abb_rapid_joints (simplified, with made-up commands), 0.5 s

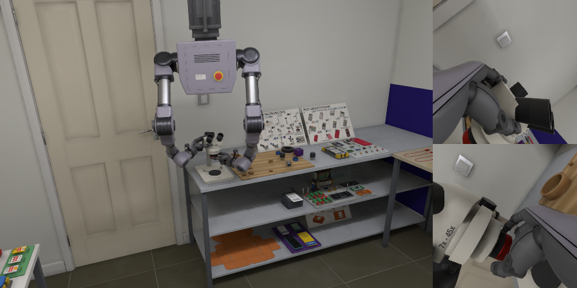R joints -31 -1 72 130 -57 -54, 178 -11 914, 24 97 1, 97 -23 -12, 36, tips 15 11 124, 24 81 126, 5 43 67, -11 40 59, -27 38 54. L joints -41 0 89 138 -63 -64, 170 22 1019, 26 -96 11, -94 -28 -18, 76, tips 15 -5 125, 25 -100 126, 5 -91 126, -12 -43 56, -28 -40 51. Torso joints 762. Base. Camera -1672 -3 1639, 94 -1 -33, -3 -100 -5
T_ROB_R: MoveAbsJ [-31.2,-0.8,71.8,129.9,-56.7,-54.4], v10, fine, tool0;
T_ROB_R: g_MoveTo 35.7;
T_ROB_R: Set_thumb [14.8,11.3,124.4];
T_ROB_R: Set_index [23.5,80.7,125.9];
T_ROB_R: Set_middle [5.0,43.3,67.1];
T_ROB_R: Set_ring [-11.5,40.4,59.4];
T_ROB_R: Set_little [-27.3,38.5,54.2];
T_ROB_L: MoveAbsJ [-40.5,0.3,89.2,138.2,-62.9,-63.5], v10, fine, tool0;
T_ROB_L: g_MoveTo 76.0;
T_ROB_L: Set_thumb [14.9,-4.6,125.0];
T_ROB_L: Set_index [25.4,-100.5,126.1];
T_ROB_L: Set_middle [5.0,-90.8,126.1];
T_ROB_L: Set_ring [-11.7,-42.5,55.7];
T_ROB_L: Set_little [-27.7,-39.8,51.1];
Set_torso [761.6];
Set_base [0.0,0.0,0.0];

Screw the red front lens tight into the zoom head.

T_ROB_R: MoveAbsJ [-33.7,-5.7,63.0,153.4,-57.0,-75.1], v200, fine, tool0;
T_ROB_R: g_MoveTo 35.4;
T_ROB_R: Set_thumb [14.9,10.7,124.4];
T_ROB_R: Set_index [23.2,80.8,125.9];
T_ROB_R: Set_middle [5.0,43.8,74.1];
T_ROB_R: Set_ring [-11.5,40.4,65.4];
T_ROB_R: Set_little [-27.3,37.5,59.2];
T_ROB_L: MoveAbsJ [-40.5,0.3,89.2,138.2,-63.0,-63.9], v10, fine, tool0;
T_ROB_L: g_MoveTo 61.2;
T_ROB_L: Set_thumb [18.1,-50.5,116.9];
T_ROB_L: Set_index [28.3,-86.0,129.2];
T_ROB_L: Set_middle [3.0,-67.1,122.1];
T_ROB_L: Set_ring [-11.6,-42.1,56.0];
T_ROB_L: Set_little [-27.3,-39.4,51.4];
Set_base [-0.1,0.0,0.0];
